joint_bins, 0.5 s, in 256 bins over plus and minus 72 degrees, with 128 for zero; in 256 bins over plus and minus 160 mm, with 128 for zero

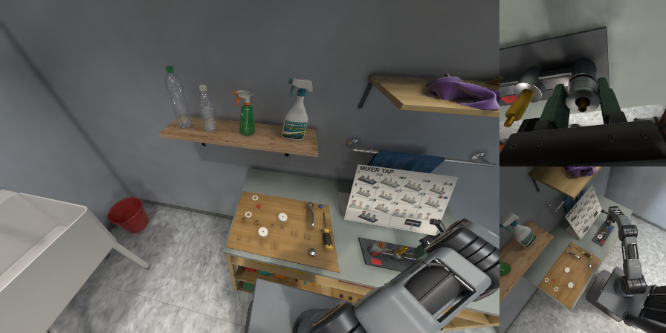R joints 52 67 58 0 56 -52, 431 -470 80, 0 1 -100, 0 -100 -1, 40. Torso joints 554. Base. Camera 21 184 808, 72 16 -68, 21 -98 0

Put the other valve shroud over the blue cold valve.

128 129 128 128 128 128 150 128 128 128 128
